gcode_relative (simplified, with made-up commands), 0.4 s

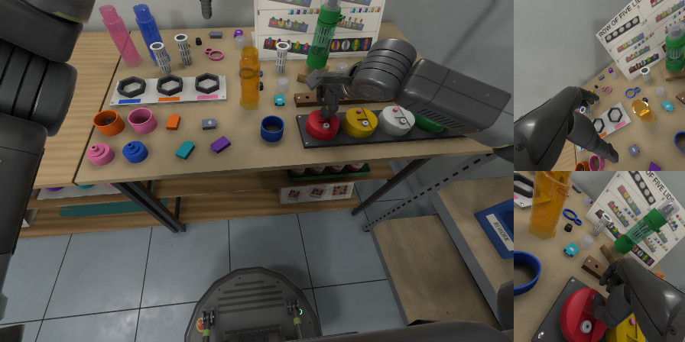R 556 -228 842, 7 0 -100, 100 0 7, 8, tips 17 31 105, 18 64 108, 6 43 74, -10 40 66, -21 39 59. L 604 27 1077, 0 0 -100, -100 0 0, 96, tips 15 12 123, 21 -106 124, 4 -106 125, -13 -107 122, -28 -104 102. Base. Camera 157 -9 1234, 50 -7 -86, -10 -99 2

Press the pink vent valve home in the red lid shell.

T1 G91 G1 X0.0 Y-1.3 Z44.0 A0.0 B0.0 C0.0 S10.1
T1 M100 (thumb) 0.0 -0.3 -0.9
T2 G91 G1 X0.4 Y-0.3 Z-0.2
